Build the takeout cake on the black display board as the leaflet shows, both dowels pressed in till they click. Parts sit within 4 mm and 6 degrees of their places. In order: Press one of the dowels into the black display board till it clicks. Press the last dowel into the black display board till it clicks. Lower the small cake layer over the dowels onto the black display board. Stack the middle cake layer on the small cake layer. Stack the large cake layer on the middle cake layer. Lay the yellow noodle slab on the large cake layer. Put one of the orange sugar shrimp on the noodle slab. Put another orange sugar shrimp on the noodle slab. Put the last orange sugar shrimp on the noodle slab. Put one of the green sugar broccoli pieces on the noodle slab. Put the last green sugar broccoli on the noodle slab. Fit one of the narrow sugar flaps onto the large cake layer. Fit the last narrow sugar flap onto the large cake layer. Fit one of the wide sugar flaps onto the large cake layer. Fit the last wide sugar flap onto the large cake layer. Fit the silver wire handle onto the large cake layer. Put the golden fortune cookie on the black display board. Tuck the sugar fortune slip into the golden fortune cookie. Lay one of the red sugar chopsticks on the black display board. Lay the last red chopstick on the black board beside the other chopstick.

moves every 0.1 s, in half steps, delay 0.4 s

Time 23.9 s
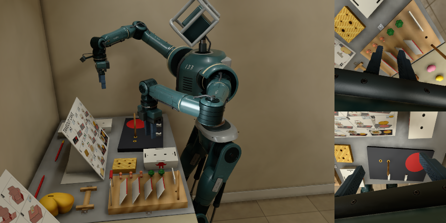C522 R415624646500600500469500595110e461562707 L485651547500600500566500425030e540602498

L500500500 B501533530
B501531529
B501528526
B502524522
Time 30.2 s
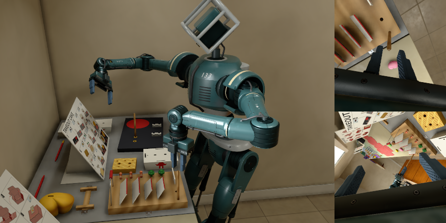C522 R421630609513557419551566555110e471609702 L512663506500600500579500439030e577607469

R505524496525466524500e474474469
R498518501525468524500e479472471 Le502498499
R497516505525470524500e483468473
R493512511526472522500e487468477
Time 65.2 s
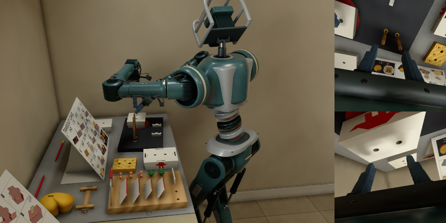C522 R453680695432573498493490401066e555608717 L457653645501600501519500402053e445605570

R511502514459546479500 L486510524501432494500
R513502515462548479500 L485512526501432494500
R511504514465550480500 L485512526501432494500
R510504515464552478500 L486512524499432493500
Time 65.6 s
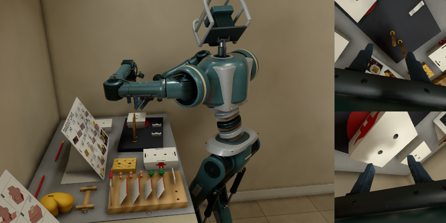C522 R455678698440580494458463417066e556607718 L453655651504600503564500424066e445606575

R511504514467550478500 L488512523499434493500
R511504514468552477500 L488514523498432491500
R511506514470554476500 L489514525498432491500
R511508514472554476500e484496490 L489514525496434493500
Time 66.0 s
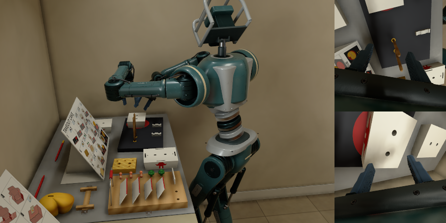C522 R458679701450586491426452452066e556609718 L449657657506600506594496466066e445607578

R511508514472554476500e484498490 L488516523496432493500
R510506512475554476500e483500488 L488516523497432490500
R510508512477554475500 L489516522497434490500
R510510512478554474500 L491518523495434491500
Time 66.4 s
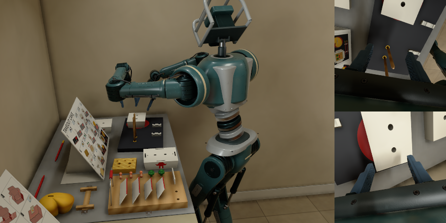C522 R460680705461591487408461498066e554610717 L447660662509599508598490517066e446609582

R509514511482550476500 L489520522495434491500
R509514511485544479500 L491520520495434488500
R505514506490532485500 L493520519495434488500
R501514504494520489500 L494522521493432488500
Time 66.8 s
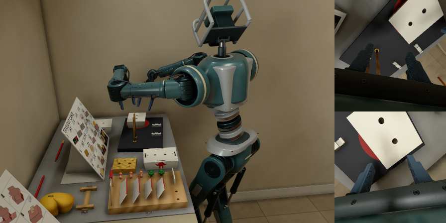C522 R463682708472595483411482542066e551610714 L444664667511599510576484563066e447611586

R501510502498510494500 L494522521493432488500
L494522518493434488500
R500500500 L496524517494434487500
L496524517493434485500
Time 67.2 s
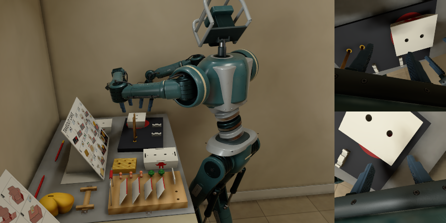C522 R464685709480596480426499568066e547612711 L442669671514598513534483592066e448614590

L497528518491434486500
L500530518491436486500
L500534516491440486500
L501534514493448488500
